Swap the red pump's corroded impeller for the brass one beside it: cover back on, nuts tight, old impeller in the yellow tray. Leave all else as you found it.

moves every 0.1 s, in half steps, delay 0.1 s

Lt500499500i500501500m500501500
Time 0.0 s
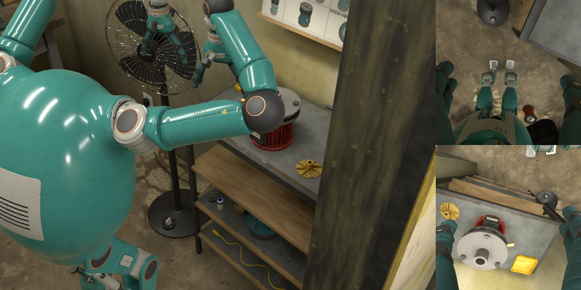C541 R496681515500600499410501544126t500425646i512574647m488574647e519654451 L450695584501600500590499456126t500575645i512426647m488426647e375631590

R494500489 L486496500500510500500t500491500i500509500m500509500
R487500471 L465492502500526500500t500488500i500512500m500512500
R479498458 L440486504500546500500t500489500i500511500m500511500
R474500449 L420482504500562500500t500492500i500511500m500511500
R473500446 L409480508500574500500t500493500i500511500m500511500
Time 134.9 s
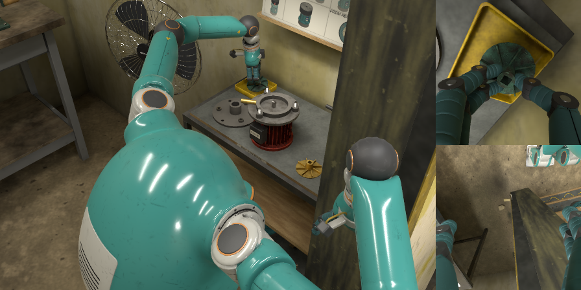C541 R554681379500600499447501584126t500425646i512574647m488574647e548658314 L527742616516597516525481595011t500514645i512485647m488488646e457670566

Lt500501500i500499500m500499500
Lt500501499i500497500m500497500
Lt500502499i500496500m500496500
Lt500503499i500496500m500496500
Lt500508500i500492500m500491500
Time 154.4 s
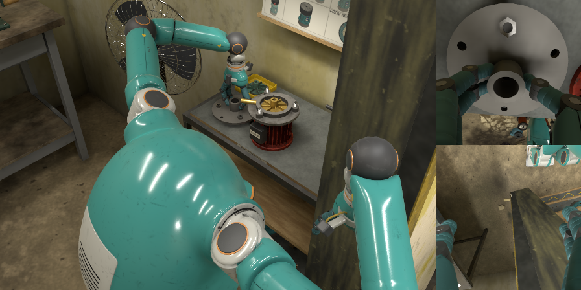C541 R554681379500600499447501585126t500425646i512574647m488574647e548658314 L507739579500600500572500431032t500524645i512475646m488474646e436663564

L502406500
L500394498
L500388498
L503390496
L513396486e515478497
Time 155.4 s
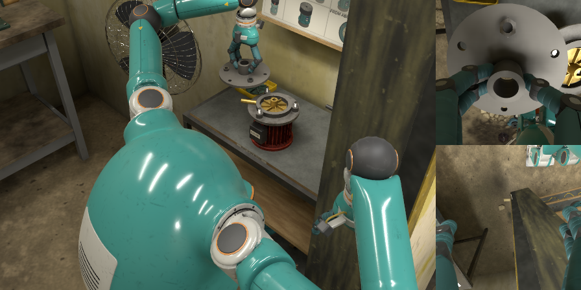C541 R554681379500600499447501584126t500425646i512574647m488574647e548658314 L518699566500600500572500430032t500524645i512475646m488474646e447654563

L567494420e571494498
L564492424500502500500e572492494
L552500436e560496494
L539506454500502500500e546500494
L520516477e523504498
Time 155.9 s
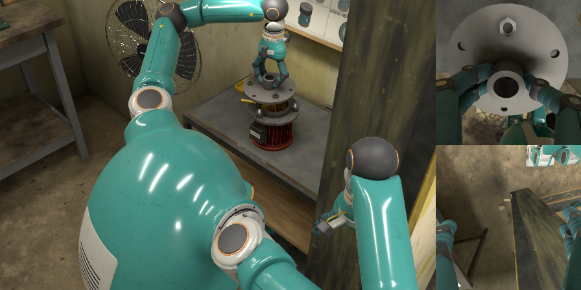C541 R554681379500600499447501584126t500425646i512574647m488574647e548658314 L535700547500600500570500429032t500524645i512475646m488474646e464654562

L505520495e504504501
L498512500
hold
hold
hold
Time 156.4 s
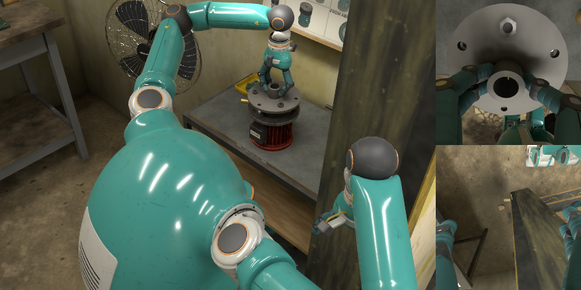C541 R554681379500600499447501584126t500425646i512574647m488574647e548658314 L537704545500600500570500429032t500524645i512475646m488474646e465655562

L498492500
hold
Lt500464481m500530487
L498490500
hold
L498492498
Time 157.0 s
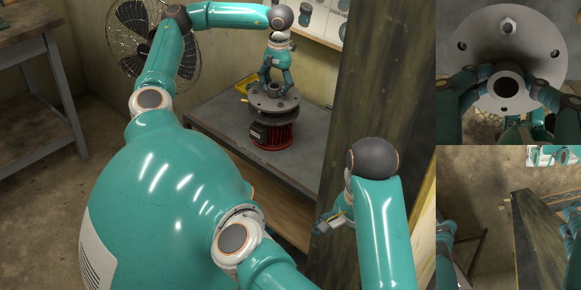C541 R554681379500600499447501585126t500425646i512574647m488574647e548658314 L536704546500600500570500428032t500524645i512475646m488474646e464655562

hold
hold
L500498500500496500500
L500506500500494500500
L500508500
L500506500
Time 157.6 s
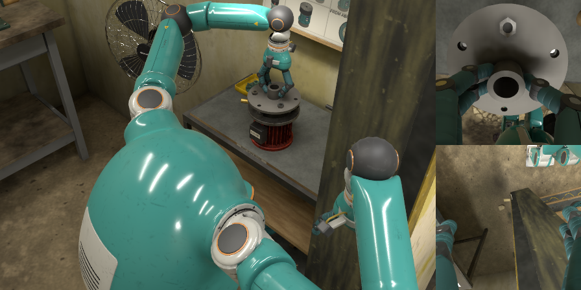C541 R554681379500600499447501585126t500425646i512574647m488574647e548658314 L536706546500600500572500430032t500524645i512475646m488474646e464656563

L498504498
hold
hold
hold
hold
hold
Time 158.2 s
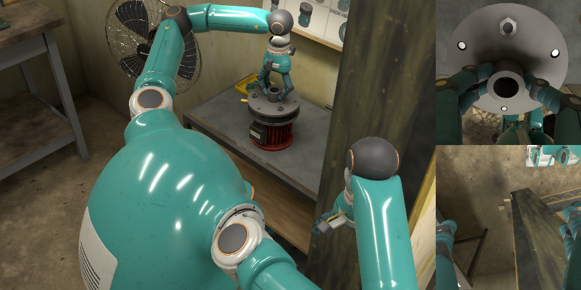C541 R554681379500600499447501584126t500425646i512574647m488574647e548658314 L536708546500600500572500430032t500524645i512475646m488474646e464656563

L500490498
hold
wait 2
L500500498
L498506498
L498510498
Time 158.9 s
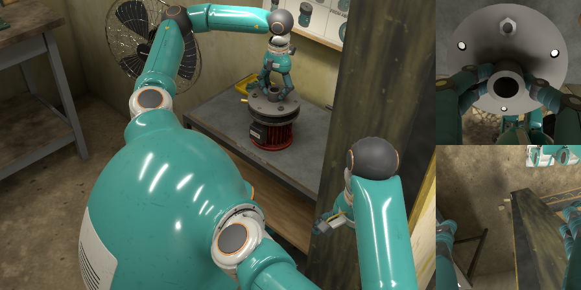C541 R554681379500600499447501584126t500425646i512574647m488574647e548658314 L537709545500600500572500430032t500524645i512475646m488474646e465657563

L498508500
L498502498
hold
hold
L498506498500500500500t500472488i500524492m500524492
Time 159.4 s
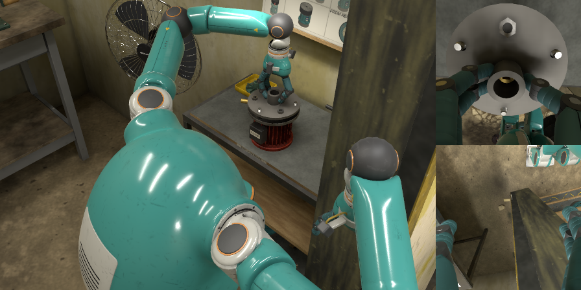C541 R554681379500600499447501584126t500425646i512574647m488574647e548658314 L537710545500600500572500430032t500524645i512475646m488475646e465657563

Lt500490497i500508498m500508498
Lt500501500i500499500m500499500
L500506500t500502500i500498500m500498500
Lt500503500i500497500m500497500
Lt500504500i500497500m500497500
